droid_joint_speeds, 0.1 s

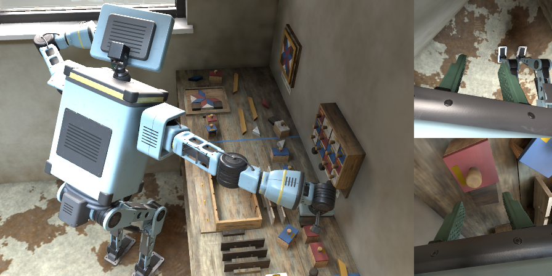R joints 101 108 -83 34 -59 92 75, 123 -851 52, 27 14 -95, -53 85 -2, 58. L joints -36 112 81 122 105 -96 40, 415 319 114, -1 -1 -100, -25 -97 1, 49. Torso joints 353. Base. Camera -800 -956 1211, 63 38 -68, 53 -85 2

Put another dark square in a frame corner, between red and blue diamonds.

[0.04, 0.10, -0.06, 0.21, 0.02, -0.07, 0.09, 0.47, 0.00, -0.01, 0.00, 0.00, 0.00, 0.00, 0.00, 0.55, 0.000, 0.000, 0.000, 0.00]
